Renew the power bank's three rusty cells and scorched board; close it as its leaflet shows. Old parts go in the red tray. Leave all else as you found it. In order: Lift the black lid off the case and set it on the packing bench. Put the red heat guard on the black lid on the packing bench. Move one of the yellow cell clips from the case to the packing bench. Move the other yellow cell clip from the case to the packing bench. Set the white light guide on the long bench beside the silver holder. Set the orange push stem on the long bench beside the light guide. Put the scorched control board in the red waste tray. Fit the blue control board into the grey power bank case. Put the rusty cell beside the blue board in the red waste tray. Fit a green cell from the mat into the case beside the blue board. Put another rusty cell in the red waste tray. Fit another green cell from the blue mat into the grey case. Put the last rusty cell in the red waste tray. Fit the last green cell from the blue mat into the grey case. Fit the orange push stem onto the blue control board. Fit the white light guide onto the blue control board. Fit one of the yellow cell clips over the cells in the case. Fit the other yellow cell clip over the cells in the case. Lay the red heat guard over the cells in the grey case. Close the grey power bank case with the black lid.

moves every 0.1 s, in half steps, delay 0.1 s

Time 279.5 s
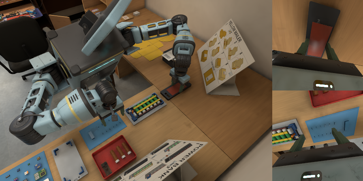C550 R466684357500600500417501444092e397639324 L556698418499600500558500418055e563637494

hold
L500502502502500500494
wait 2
L498490498
L493476493
L473462479498500500500
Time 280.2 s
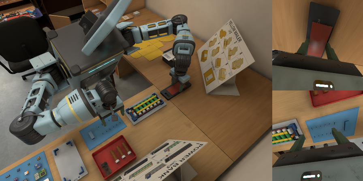C550 R466684357500600500417501444092e397639324 L555697418499600501558501418055e563637494

L449456465
L427460451498502502500e494466442
L411470441e492466428
L407478438498500502500e487468419
L405486438499500504500e483472416
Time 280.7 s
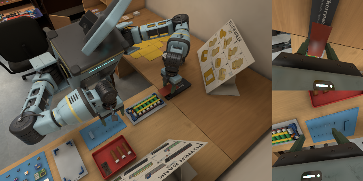C550 R466684357500600500417501444092e397639324 L538687406498600499557501418055e562630482

L405492436497500504500
L405496438
L414506443
L427514451498500502500e472494429
L451518466
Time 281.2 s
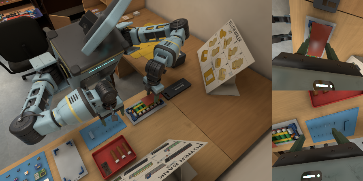C550 R466684357500600500417501444092e397639324 L514687390496600498557501418055e556625459

L474518483498502502500
L489512493
hold
L500500500
hold
hold
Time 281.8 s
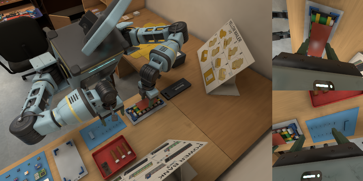C550 R466684357500600500417501444092e397639324 L508690387495600498557501418055e553625452

hold
L502500500
hold
L502500502
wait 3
L500506500
L500512500498498498500
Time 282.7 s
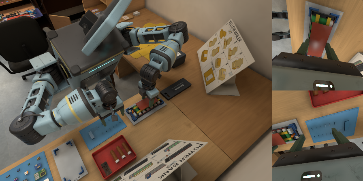C550 R466684357500600500417501444092e397639324 L509690387495600497557501418055e553626452

L500514500
L500512500500500500500
L500508502
L502504502502500498500
L502504502503500496500
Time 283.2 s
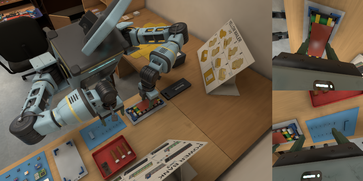C550 R466684357500600500417501444092e397639324 L509693387496600497557500418055e553627452

L502504500503500494500
L500504500503500496500
L500504500502500498500
L500502500502500498500
hold
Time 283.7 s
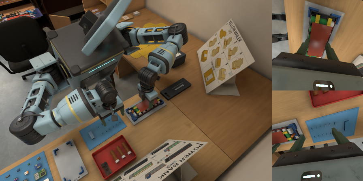C550 R466684357500600500417501444092e397639324 L509693387499600500557500418055e552626450

hold
L500502500500500500515
hold
hold
hold
